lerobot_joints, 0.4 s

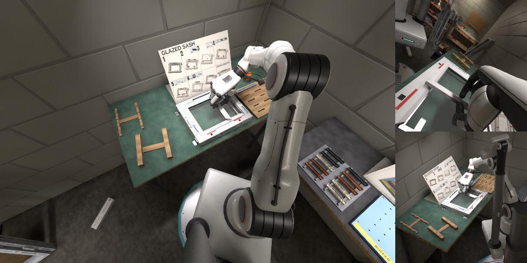R joints -12 42 81 1 110 -172, 531 235 58, -15 12 -98, -72 66 19, 6, tips 25 46 154, 26 82 157, 9 64 89, -15 61 80, -31 59 72. Torso joints 470. Base. Camera 4 178 698, 46 15 -87, 32 -95 0
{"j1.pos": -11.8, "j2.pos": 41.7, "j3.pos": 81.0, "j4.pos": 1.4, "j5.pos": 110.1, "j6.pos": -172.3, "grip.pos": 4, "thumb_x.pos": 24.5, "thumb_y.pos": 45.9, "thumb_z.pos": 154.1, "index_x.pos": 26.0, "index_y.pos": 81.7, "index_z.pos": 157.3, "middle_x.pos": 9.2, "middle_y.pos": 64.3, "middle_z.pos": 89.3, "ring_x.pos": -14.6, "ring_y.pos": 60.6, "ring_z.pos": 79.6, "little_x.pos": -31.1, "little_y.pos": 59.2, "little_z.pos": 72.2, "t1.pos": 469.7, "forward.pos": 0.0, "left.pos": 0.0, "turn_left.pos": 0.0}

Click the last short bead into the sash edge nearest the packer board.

{"j1.pos": -11.8, "j2.pos": 42.0, "j3.pos": 81.1, "j4.pos": 1.6, "j5.pos": 109.6, "j6.pos": -172.3, "grip.pos": 0, "thumb_x.pos": 23.9, "thumb_y.pos": 50.1, "thumb_z.pos": 153.1, "index_x.pos": 27.5, "index_y.pos": 73.8, "index_z.pos": 152.4, "middle_x.pos": 9.2, "middle_y.pos": 64.3, "middle_z.pos": 89.2, "ring_x.pos": -15.0, "ring_y.pos": 61.1, "ring_z.pos": 79.3, "little_x.pos": -30.1, "little_y.pos": 58.6, "little_z.pos": 73.0, "t1.pos": 469.8, "forward.pos": 0.1, "left.pos": -0.1, "turn_left.pos": 0.0}
